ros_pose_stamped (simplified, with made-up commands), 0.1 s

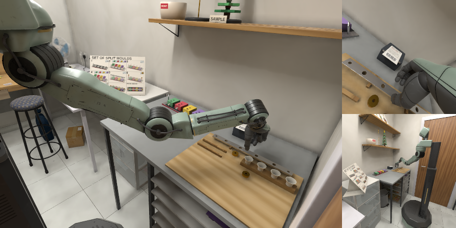R 722 -451 74, 4 0 -100, 100 0 4, 36, tips 20 29 149, 31 84 150, 8 83 149, -13 48 80. Base. Camera -36 -655 594, 64 60 -48, 70 -71 3
pose: {position: {x: 0.7219, y: -0.4506, z: 0.0736}, orientation: {x: 0.706, y: 0.708, z: 0.012, w: 0.014}}
gripper: {position: 0.0358}
thumb: {thumb_x: 0.0195, thumb_y: 0.0286, thumb_z: 0.1488}
index: {index_x: 0.0307, index_y: 0.0838, index_z: 0.1500}
middle: {middle_x: 0.0082, middle_y: 0.0833, middle_z: 0.1494}
ring: {ring_x: -0.0132, ring_y: 0.0484, ring_z: 0.0798}
base: {forward: 0.0000, left: 0.0000, turn_left: 0.000}

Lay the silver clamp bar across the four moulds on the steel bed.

pose: {position: {x: 0.7220, y: -0.4507, z: 0.0690}, orientation: {x: 0.706, y: 0.708, z: 0.012, w: 0.014}}
thumb: {thumb_x: 0.0196, thumb_y: 0.0283, thumb_z: 0.1489}
index: {index_x: 0.0306, index_y: 0.0835, index_z: 0.1499}
middle: {middle_x: 0.0082, middle_y: 0.0836, middle_z: 0.1492}
ring: {ring_x: -0.0132, ring_y: 0.0483, ring_z: 0.0801}
